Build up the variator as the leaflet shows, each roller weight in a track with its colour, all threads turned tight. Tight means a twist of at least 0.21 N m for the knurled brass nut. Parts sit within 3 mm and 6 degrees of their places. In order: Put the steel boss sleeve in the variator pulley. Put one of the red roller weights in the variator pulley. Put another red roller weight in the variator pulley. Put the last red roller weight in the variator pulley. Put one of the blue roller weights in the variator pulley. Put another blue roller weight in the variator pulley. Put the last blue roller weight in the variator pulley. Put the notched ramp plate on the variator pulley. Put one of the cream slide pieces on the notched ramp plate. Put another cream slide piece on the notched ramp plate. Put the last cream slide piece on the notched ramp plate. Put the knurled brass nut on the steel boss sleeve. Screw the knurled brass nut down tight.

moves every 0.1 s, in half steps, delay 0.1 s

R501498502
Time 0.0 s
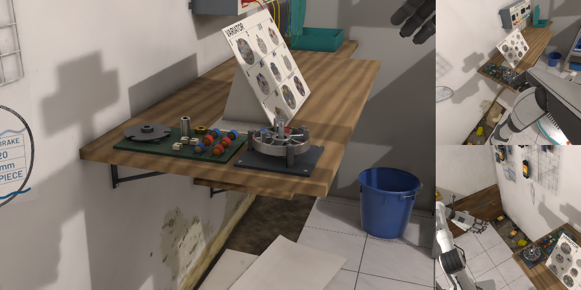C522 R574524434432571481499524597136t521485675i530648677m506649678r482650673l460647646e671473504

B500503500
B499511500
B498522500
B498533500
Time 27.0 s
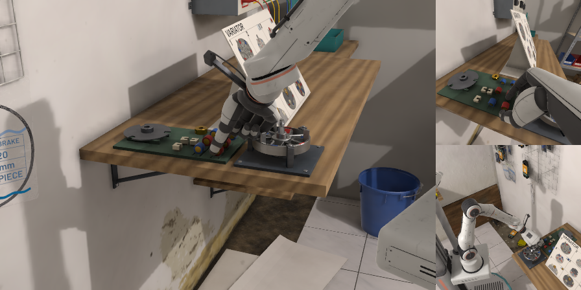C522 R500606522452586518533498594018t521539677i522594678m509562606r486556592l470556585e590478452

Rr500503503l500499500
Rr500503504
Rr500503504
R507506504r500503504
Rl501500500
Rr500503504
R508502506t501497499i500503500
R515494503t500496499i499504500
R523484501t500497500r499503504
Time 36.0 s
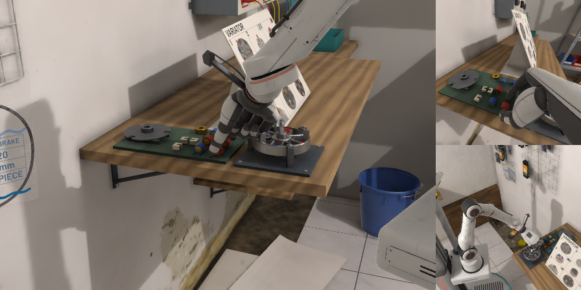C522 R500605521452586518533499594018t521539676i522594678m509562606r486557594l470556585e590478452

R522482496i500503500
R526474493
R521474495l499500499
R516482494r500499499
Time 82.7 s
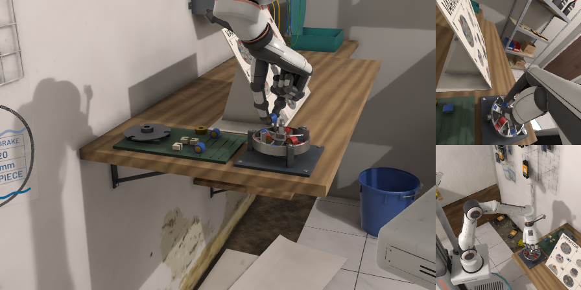C522 R529590529492599510582501557004t521548677i523582678m510564589r486560579l469560572e590479456

hold
R502510501
R503522499
R503528499
R503524499501500498500
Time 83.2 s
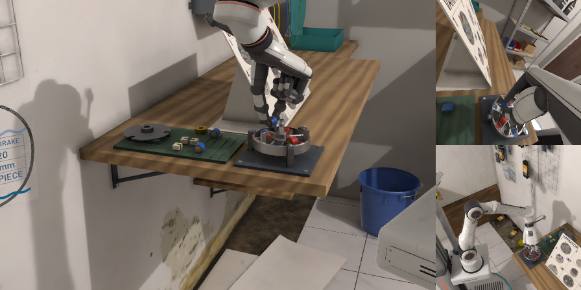C522 R529592529493599510582500557004t521548677i523582678m510564589r486560579l469559572e589479456

R503518499
R503514499
R503510499
R503508499
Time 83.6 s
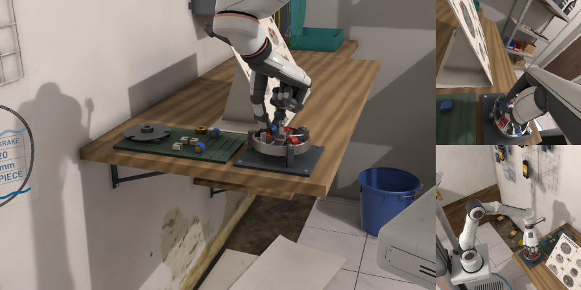C522 R529597529493599510582500557004t521547677i523581678m510564589r486560579l469560572e587480457

hold
hold
hold
Rt501506498i501494498
Rt499500500i500499500
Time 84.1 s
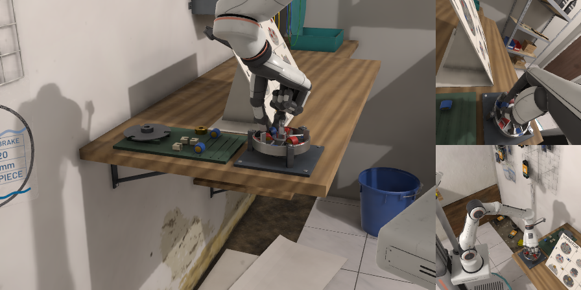C522 R529598529493599510582500557004t521547677i523581678m510564589r486560579l469560572e587481458

R503500499502500501500t500499500i500501500
Rt500499500i500502500
R503498499502500501500t500499500i500502500
R503496499t500498500i499503500
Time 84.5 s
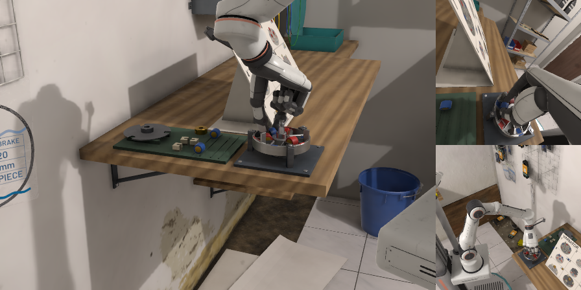C522 R530598529493599511582499557008t521545677i523583679m509564589r486560579l469559572e587480458

R503490499502500501500t500497500i499503500
R503484499t500499500
R501474498502500501500t500495500i499508500m500497504r500500504l501498505
R501462498t500491500i499512500m500499505r501498505l500498504
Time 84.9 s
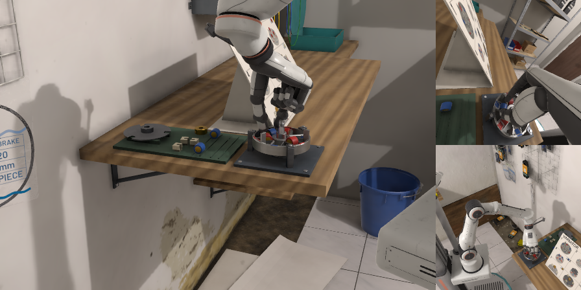C522 R530596529492599512582499557011t521543677i522587678m510564589r486560580l469559572e588480457

R500450500t500493500m499499510r501496506l500497508
R491446503498496499500r500498507l500499505
R456466516493480496500m500500504r499500506l501500504
R418494532487464491500m500500503r499501505l501500502
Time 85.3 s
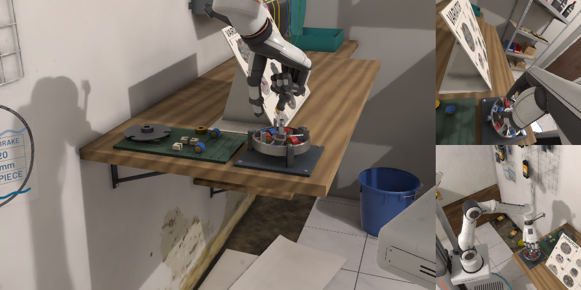C522 R528585530492599511581500559024t521535677i521599679m509562599r486557589l469556580e591478455

R396518548484454484500m500500503r500500503l501500502
R392528560485450483500m500500503r500500503l501500502
R400534570485450480500m500500503
R411534575486452478500m500500503l500499502
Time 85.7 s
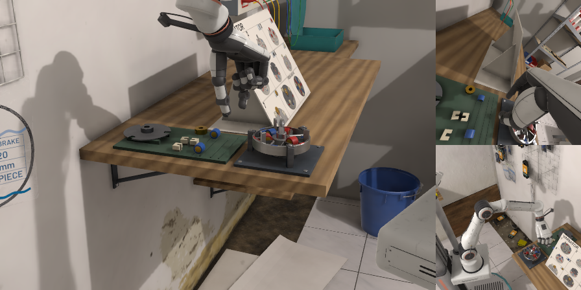C522 R506589540504600498556499583024t521535677i521599679m509562602r486557593l470556583e577486463

R438540560491464484500m500500503l500499501
R465540537497476493500
R487526515501488498500
R498508506
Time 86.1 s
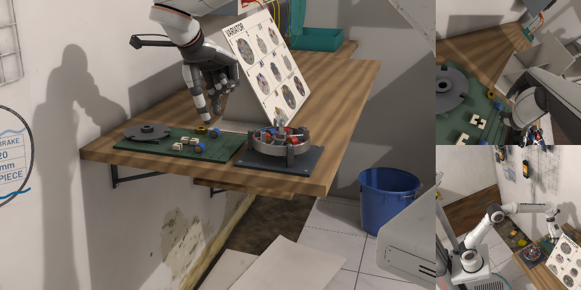C522 R494598551518598493535500594024t521535677i521599679m509561605r486557594l469556584e562500473

hold
hold
hold
hold
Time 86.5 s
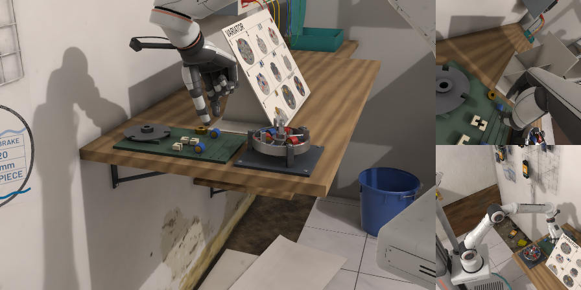C522 R494598551517598494534500594024t521535677i521599679m509561605r486557594l469556584e562501473

R503514499499498502500
R506528499t500503500i500495500
R508532498t500506500i500493500
R508528498501498503500i500492500
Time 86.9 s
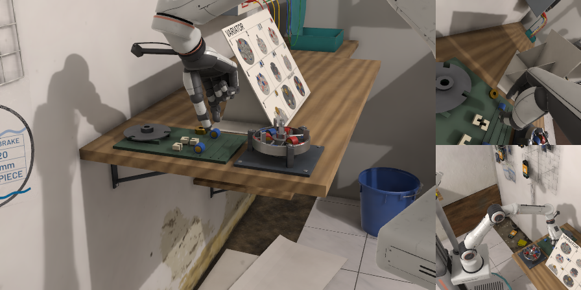C522 R495602551517598494533500594021t521537677i521596679m509561605r486557594l469556584e562501473

R508522498t500505500i500492500
R506512499t501505500i501492500
R503504499t500504500i501492499
Rt500505500i501492499
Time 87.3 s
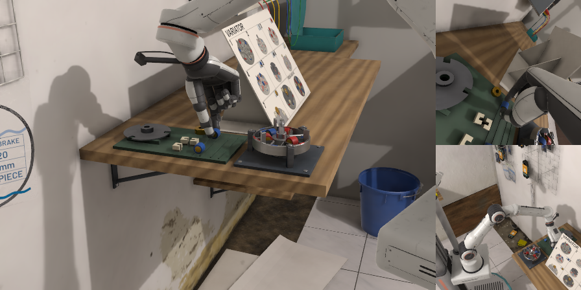C522 R496607551516599494533500595009t521544677i522586679m509561606r486557594l469556584e562501474

Rt500505500i501494500
Rt500501500i500499500
Rt500505498i501494498m500500498r500500498l501500499
Rt501510497i502490496m500499495r500500496l501501496
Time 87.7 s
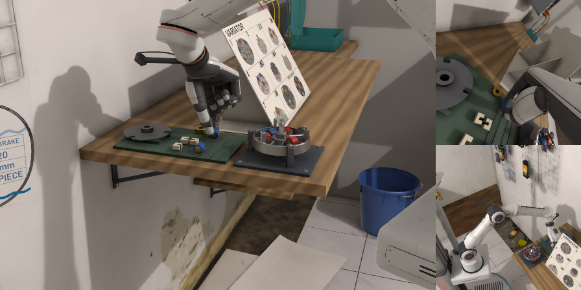C522 R496607551516599494533500595005t521546677i522582679m509561606r486557594l469556584e562501474

R503494499t501513496i502488495r500500496
R504468498500498500500m500500495r500500496l501501496
R509440494500492500500t501513496i502488496m500500495r500500496l501501497
R522438481501476506500m500500495r500501496l501501497
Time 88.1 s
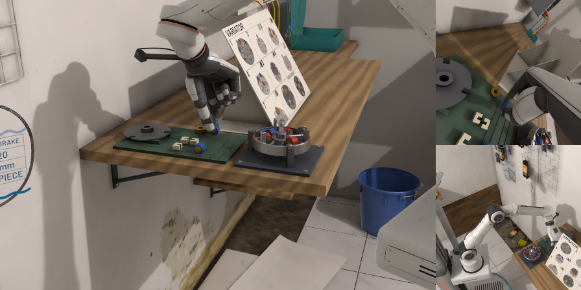C522 R496602551516599494531500595003t521547676i523581678m509561599r486557589l470557579e563500473

R538454465502462508500t501512497i502487496m500500496r500501496l500501497
R545462458501454510500m500500496r500501496l500501497
R548468453499450512500m500500496r500501496l500501497
R554474452499446512500
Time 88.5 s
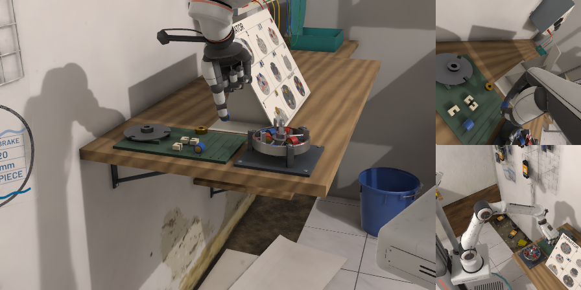C522 R504592542510600500496500600003t521547676i523581678m510561593r486558583l470559575e584482461

R551478452498446511500m500501497r499501497l500501497
R548478457495450511500
R543480461495454511500m500502498r499502498
R541480465494458508500
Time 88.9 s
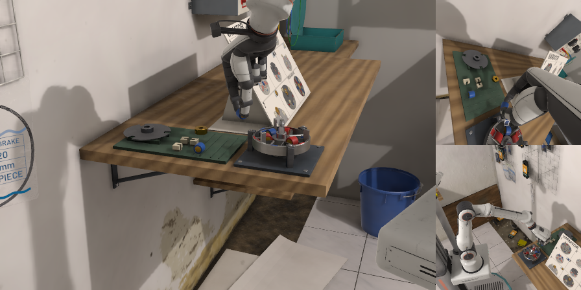C522 R513588534503600501462500593004t521547676i523581678m510562590r486559580l469560572e601476452

R534484470496464507500
R529486478496472507500
R524488482494476506500
R522488481493476503500
